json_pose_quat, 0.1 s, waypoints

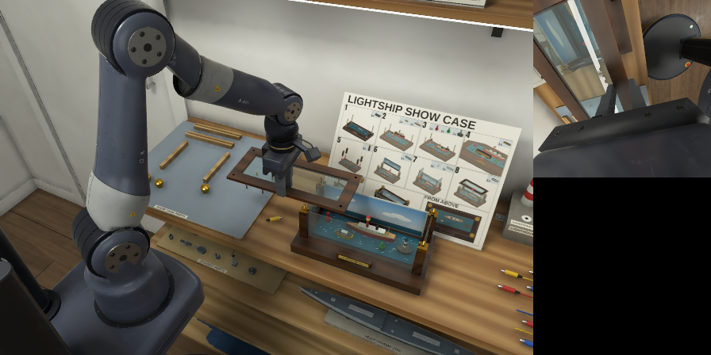R 415 -169 175, -1 0 -100, -100 -3 1, 25. Base. Camera -258 -539 877, 64 40 -66, 48 -88 -6
{"arm": {"position": [0.415, -0.169, 0.175], "rotation": [0.001, 0.717, -0.697, -0.003], "gripper": 0.025}, "base": [0.000, 0.000, 0.000]}

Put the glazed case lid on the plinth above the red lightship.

{"arm": {"position": [0.411, -0.258, 0.182], "rotation": [-0.001, 0.715, -0.699, 0.001], "gripper": 0.000}, "base": [0.000, -0.001, 0.000]}
